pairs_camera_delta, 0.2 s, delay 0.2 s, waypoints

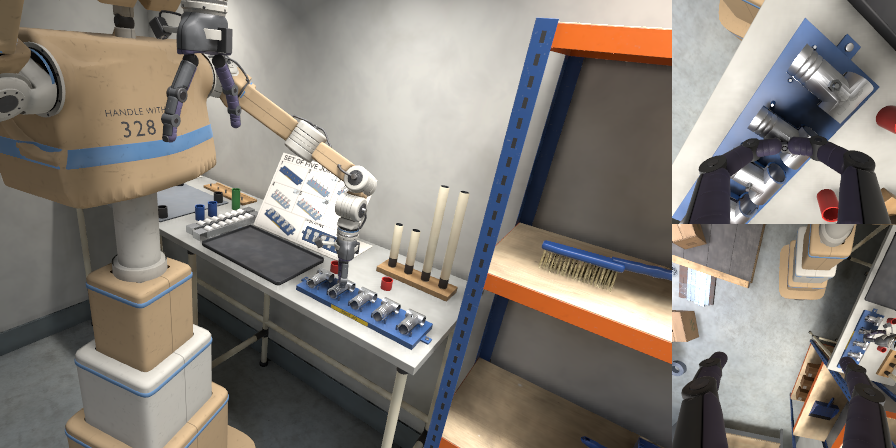R -191 -146 624, -11 91 39, 39 -32 86, 126, tips 0 -74 146, 0 74 147. L 14 171 1205, -11 92 39, -4 -39 92, 5, tips 0 12 129, 0 -10 129. Base. Camera 670, 10 -92 -39

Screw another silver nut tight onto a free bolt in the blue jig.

R: position x=+0 y=+0 z=+0 rotation rx=+0.0 ry=+0.0 rz=-0.1 | L: position x=+1 y=-1 z=-1 rotation rx=-5.4 ry=+47.3 rz=+20.1 grip=-5 thumb thumb_x=+0 thumb_y=-3 thumb_z=-1 index index_x=+0 index_y=+4 index_z=-1 | base forward=+0 left=+0 turn_left=+0.0
